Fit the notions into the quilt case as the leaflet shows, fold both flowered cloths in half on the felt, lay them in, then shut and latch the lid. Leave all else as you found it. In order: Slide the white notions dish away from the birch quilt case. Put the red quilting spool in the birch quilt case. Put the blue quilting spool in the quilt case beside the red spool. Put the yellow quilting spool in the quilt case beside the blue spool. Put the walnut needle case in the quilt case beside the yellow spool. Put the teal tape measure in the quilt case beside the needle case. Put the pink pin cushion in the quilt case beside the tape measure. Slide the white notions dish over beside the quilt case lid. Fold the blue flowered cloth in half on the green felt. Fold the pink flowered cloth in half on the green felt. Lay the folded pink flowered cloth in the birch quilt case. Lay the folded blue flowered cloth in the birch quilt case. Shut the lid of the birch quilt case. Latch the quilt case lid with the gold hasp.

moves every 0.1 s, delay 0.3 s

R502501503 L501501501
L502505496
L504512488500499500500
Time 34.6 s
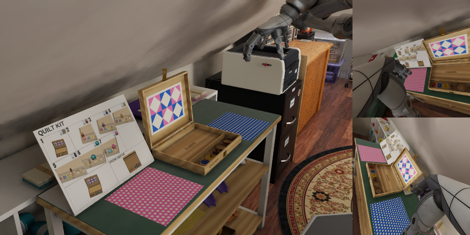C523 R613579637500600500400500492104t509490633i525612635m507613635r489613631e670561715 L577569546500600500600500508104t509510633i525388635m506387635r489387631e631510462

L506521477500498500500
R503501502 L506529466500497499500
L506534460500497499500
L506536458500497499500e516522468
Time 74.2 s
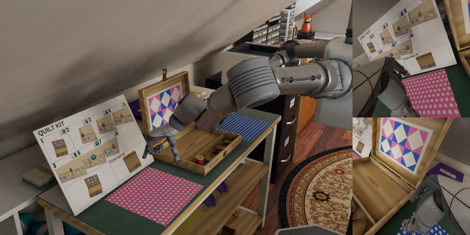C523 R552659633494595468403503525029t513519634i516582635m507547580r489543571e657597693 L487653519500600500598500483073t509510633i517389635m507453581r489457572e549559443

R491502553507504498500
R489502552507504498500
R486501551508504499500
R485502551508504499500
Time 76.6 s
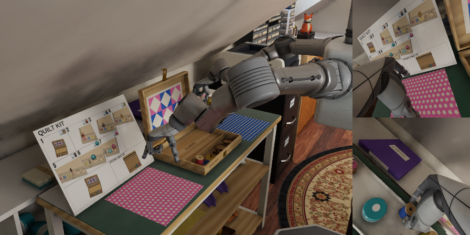C523 R537671705500600500409500542019t515526634i517576635m507547580r489543571e649591690 L487653519500600500599500483073t509510633i517389635m507453581r489457572e549559443

Rt501504500i500496500
Rt500502499i500497499
R503499500t501508498i501492498m500500498r500500498
R503489500t501513496i502487496m500500496r500500497
R502476498t501514496r500500497e487486496
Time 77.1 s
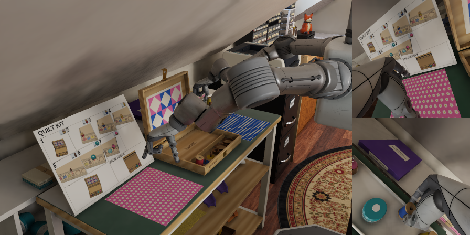C523 R537671705500600500409500542014t515530634i517573636m507547580r489543571e648591690 L487653519500600500599500483073t509510633i517389635m507453581r489457572e549559443

R504464490500499500500t501514497i501487497m500500497r500500497e491478498
R509461481500499500500t501513497m500500497r500500497e496478500
R514474465500498500500t501513497m500500497r500500497e499487500
R518492452499497500500t501513496m500500497r500501497
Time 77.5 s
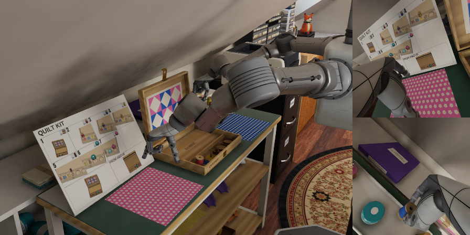C523 R537665705500600500409500542012t515531634i517571635m507547576r489544568e649588691 L487653519500600500598500483073t509510633i517389635m507453581r489457572e549559443

R520502446499497499500t500513496m500500497r500501497
R520503446499497499500t500513496m500500497r500501497
R520502445499496500500t500513497m500500497
R520503444499496500500t500513497m500501497r500501498e485508494
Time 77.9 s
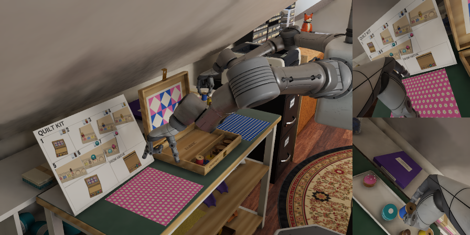C523 R542655689499600500408499539012t515531634i516572635m507547572r489544564e655581694 L487653519500600500599500483073t509510633i517389635m507453581r489457572e549559443

R518502444500496499500t500513497e480508492
R516502444500497499500t500513496m500501499r500502499e475508490
R512503443499497500500t500513496e470511487
R508502442499497500500t500513496
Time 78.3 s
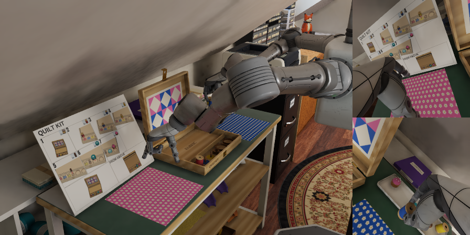C523 R550655666499600500406499535012t515531634i516571635m507548568r489545561e657584695 L487653519500600500599500483073t509510633i517389635m507453581r489457572e549559443

R504502443500497499500t500513496
R500502443500497499500t500513497
R495502443500497500500t500513497e453511472
R492501443499497500500t500513497e452510468
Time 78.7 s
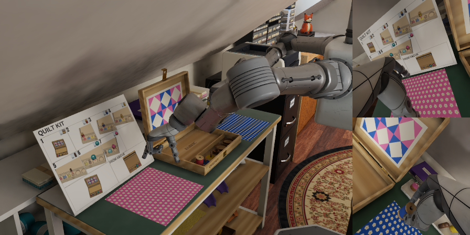C523 R553656642499600500405499531013t515531634i516571635m507548568r489547560e650587692 L487653519500600500599500483073t509510633i517389635m507453581r489457572e549559443

R490502444499497500500t500513496e451510463
R488502445500497500500t500513496e452509460
R486502445500497500500t500513496e454508457
R486502445500497500500t499513497e456507454
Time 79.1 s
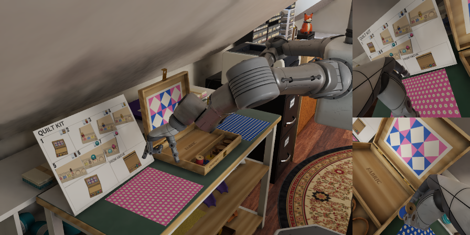C523 R550656618500600500404500527013t515531634i516571635m507548568r489547560e635591683 L487653519500600500599500483073t509510633i517389635m507453581r489457572e549559443

R486501445t499513497e459508451
R487501445499498500500t499513497e463508450
R486501445499497501500t499513496e466507448
R486501445500497501500t499513496e469506446
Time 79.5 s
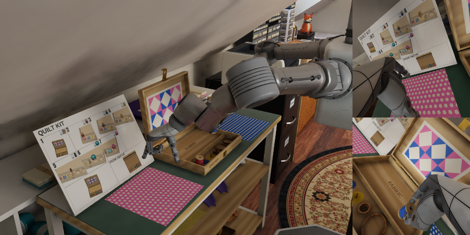C523 R543657595500600500403500523013t515531634i516571635m507548568r489547560e618594669 L487653519500600500599500483073t509510633i517389635m507453581r489457572e549559443

R487501446500497501500t499513496e472506444
R487501448t499513496i503486496e476503445
R490501458499498501500t499513497e482504453
R494501471t499513497
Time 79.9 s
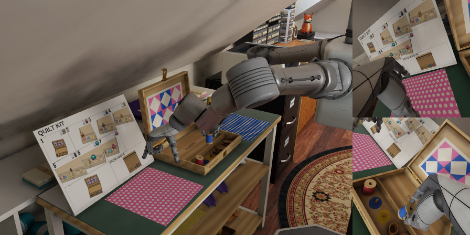C523 R536658571501600500402501520013t515531634i516571635m507548568r489547560e604596650 L487653519500600500599500483073t509510633i517389635m507453581r489457572e549559443

R498500486t499513496
Rt499514496i501487496
Rt499514496
Rt499513496
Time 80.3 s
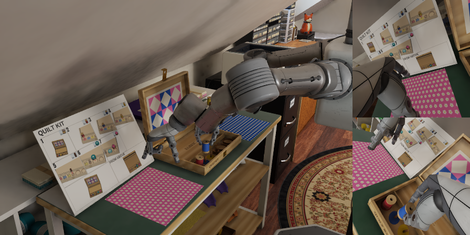C523 R531658555500600500402500517013t515531634i517571635m507548568r489547560e597597634 L487653519500600500599500483073t509510633i517389635m507453581r489457572e549559443

R502502500t499513496
R502509501t499514496
R502516502t499514496
R501519502t499514497
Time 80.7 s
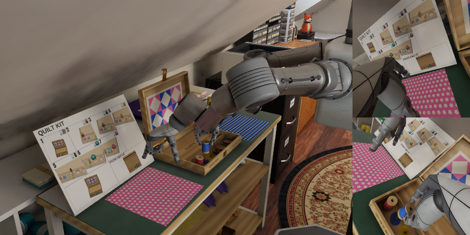C523 R531658555500600499402500517013t515531634i517571635m507548568r489547560e597597633 L487653519500600500598500483073t509510633i517389635m507453581r489457572e549559443

R502519501t499514497
R502518500t499514496
R502515500t499514496
R502510500t499514496
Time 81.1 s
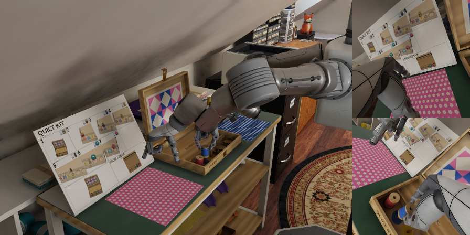C523 R531664556500600499402500517013t515531634i517571635m507548568r489547560e598600633 L487653519500600500599500483073t509510633i517389635m507453581r489457572e549559443

Rt499514496
Rt499514496
Rt499514496
Rt499514496
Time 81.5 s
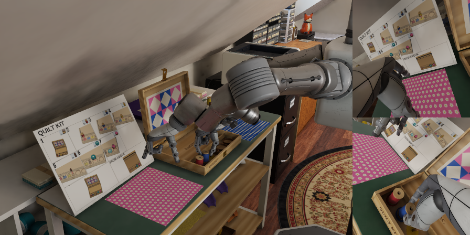C523 R531669555500600499402500517013t515531634i517570635m507548568r489547560e599604632 L487653519500600500599500483073t509510633i517389635m507453581r489457572e549559443

Rt499514496
R502501501t499507498i501494498
R502502501t500501500i500500501
Rt500499500i500501500
hold
Rt500499500i500501500
Ri500501500
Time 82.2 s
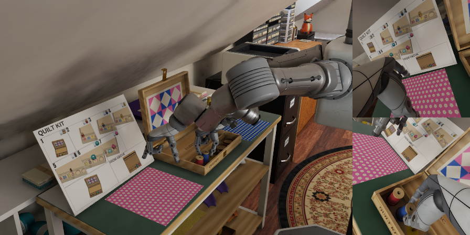C523 R531670556500600499402500517014t515530634i517571635m507548568r489547560e599605632 L487653519500600500599500483073t509510633i517389635m507453581r489457572e549559443

R502494500t499495500i500505500m500500501e495494490
R502483500t499492500i500509500m500499506r500498505
R504476510t499492500
R510478526501502500500m500500507r500499506
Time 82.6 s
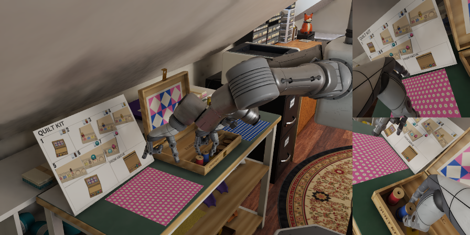C523 R531670556500600499402500517017t515528634i517573635m507548568r489547560e599605632 L487653519500600500599500483073t509510633i517389635m507453581r489457572e549559443

R514484541501503500500m499500506r500499506
R516493550500503499500m499500505r500499505e513494534
R517499554500504499500m500500503r500499504e517496536
R517501554500504500500m500500502e520498536
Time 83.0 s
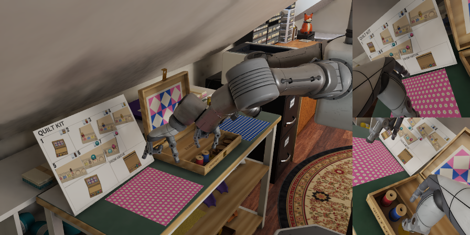C523 R532662560499600500402499519028t514520634i517581635m507547574r489545565e599599638 L487653519500600500599500483073t509510633i517389635m507453581r489457572e549559443

R517501554500504500500e522500534
R517501554501504499500e523497533
R517500554501504499500e524495531
R517500554500504499500e526495530
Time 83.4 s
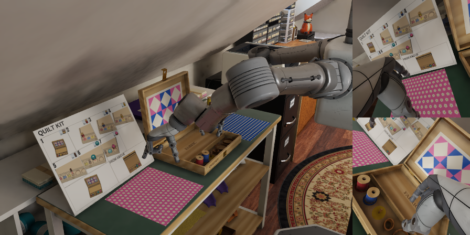C523 R539659582499600500403499524029t513519634i517582635m507547580r489544571e608597656 L487653519500600500599500483073t509510633i517389635m507453581r489457572e549559443

R517500554500504500500e528497528
R517500554500504500500e528494526
R516501554500504500500
R515501554501504500500
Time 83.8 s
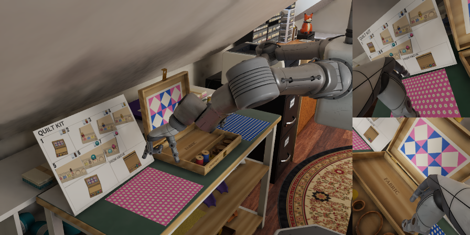C523 R546659604500600500404500529029t513519634i517582635m507547580r489544571e622595672 L487653519500600500598500483073t509510633i517389635m507453581r489457572e549559443

R513501554501504499500
R511500555500504499500e524490515
R508501556500504500500e521490512
R506502556500504500500e518493509
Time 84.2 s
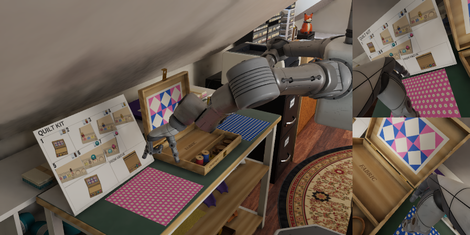C523 R552659627499600500406499535029t513519634i517582635m507547580r489544571e639593685 L487653519500600500598500483073t509510633i517389635m507453581r489457572e549559443

R504502556500505500500e513494506
R502501556500505500500e509494504
R500502556501504501500e507495503
R498502555501504501500
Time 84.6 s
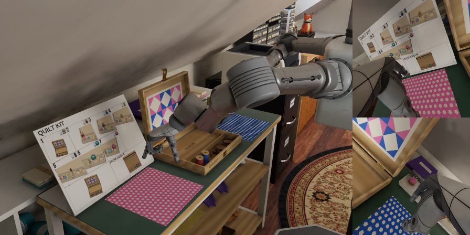C523 R556659650500600500408500540029t513519634i517582635m507547580r489544571e653588693 L487653519500600500599500483073t509510633i517389635m507453581r489457572e549559443

R497502555500505500500
R497502555500505500500
R497502555500505501500
R497502555501505501500e486500496
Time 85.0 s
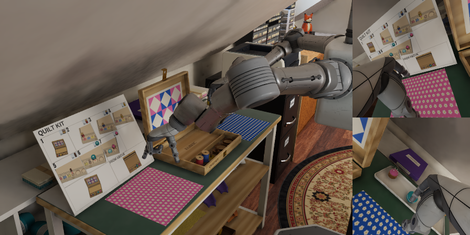C523 R556660674500600500411500546029t513519634i517582635m507547580r489544571e662585696 L487653519500600500599500483073t509510633i517389635m507453581r489457572e549559443

R497502555501505501500
R496502554501504501500
R497503547500504500500 L502501500
R498501536500503500500
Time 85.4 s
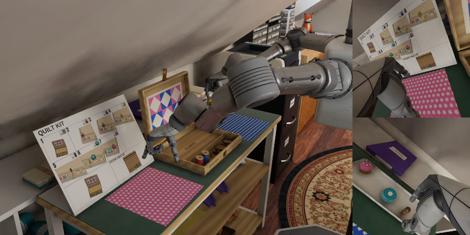C523 R554661697500600500415501552029t513519634i517582635m507547580r489544571e665583697 L487653519500600500599500483073t509510633i517389635m507453581r489457572e549558443

R500501522501502501500
R501500509
hold
hold
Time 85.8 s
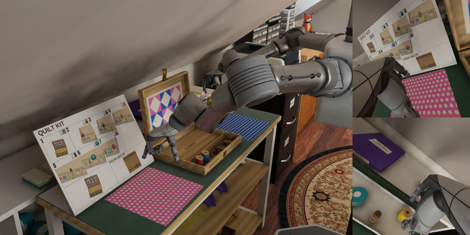C523 R552661717501600499417501556029t513519634i517582635m507547580r489544571e662583696 L487653519500600500599500483073t509510633i517389635m507453581r489457572e549558444

hold
R501512499t501504500i500497500 Le495510505
R500522499t501505500i500495500
R501526499t501505500
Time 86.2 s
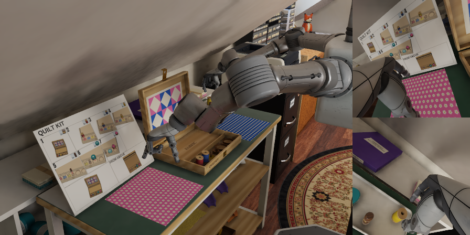C523 R552661719500600500418500557029t513519634i517582635m507547580r489544571e662583696 L487653519500600500599500483073t509510633i517389635m507453581r489457572e549558444

R501521500500500500500t501504500i500495500
R503515500t501504500i500495500
Rt501504500
Rt501504500i500495500
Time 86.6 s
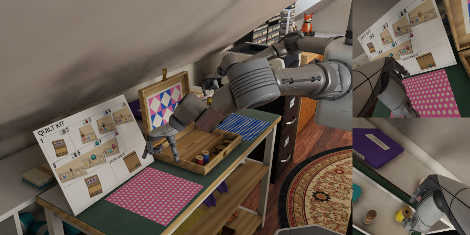C523 R552668719500600500418500557023t514524634i517578635m507547580r489544571e661589695 L487653520500600500598500483073t509510633i517389635m507453581r489457572e550559443

Rt501504500i500495500
R502501500t501504500i500495500
Rt500502499i500497499
Rt501508498i501492498m500500498r500500498
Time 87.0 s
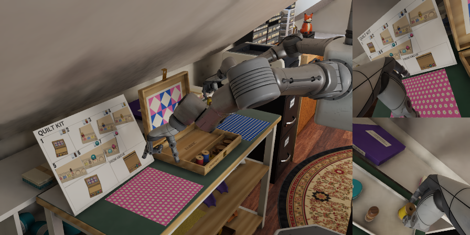C523 R552671719500600500418500557016t515528634i517573636m507547580r489544571e661591695 L487653519500600500598500483073t509510633i517389635m507453581r489457572e550559443

R502499500t501513496i501487496m500500496r500500497
R502489500t501514496i501487496r500500497
R502476498t501515496i502486496m500500497r500500497
R503464490t501514497m500500497r500500497e491478499
R504461480500499500500t501514497m500500497r500500497
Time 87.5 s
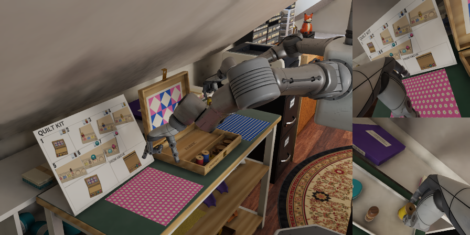C523 R552671719500600500418500557013t515530634i517570635m507547578r489544570e661591695 L487653519500600500599500483073t509510633i517389635m507453581r489457572e550559443

R505474464500497500500t501514497m500500497r500500497
R506492450499496499500t501514496m500500497r500501497
R507501444499496499500t501514496m500500497r500501497
R507502442500496500500t501514496m500500497r500501497
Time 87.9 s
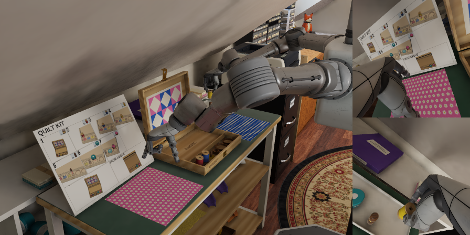C523 R552658715500600500418499557013t515530634i517570635m507547574r489544566e663582696 L487653519500600500599500483073t509510633i517389635m507453581r489457572e550559443

R508502442500496500500t501514496m500500497r500501498e482507495
R508502442499496500500t501514496m500501498e476507493
R507502442499496499500t501514496m500501498r500501499e475509492
R506501442499496500500t501514496e470510490
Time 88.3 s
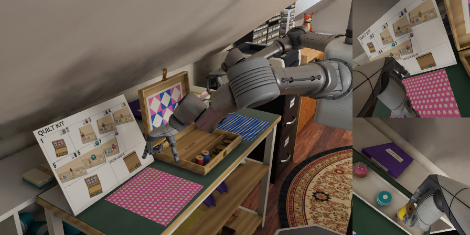C523 R554655693500600501415499552013t515530634i517570635m507548570r489545562e665582697 L487653519500600500599500483073t509510633i517389635m507453581r489457572e549559443

R506503443499496500500t501514497e466511488
R503501442500496500500t500514497e463510486
R502502442500496499500t500514496e459512483
R500502443499496499500t501514496e458512481
